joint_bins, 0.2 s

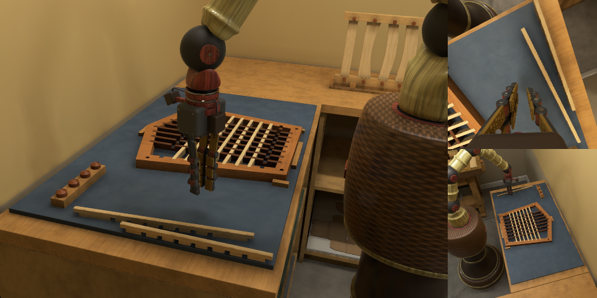R joints -37 21 37 89 -2 33 -124, 476 332 90, 1 -2 -100, 30 95 -2, 19. Torso joints 249. Base. Camera 181 1062 537, 29 -86 -42, -94 -34 4

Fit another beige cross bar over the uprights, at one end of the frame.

113 141 122 112 130 136 104 37 128 128 128 128
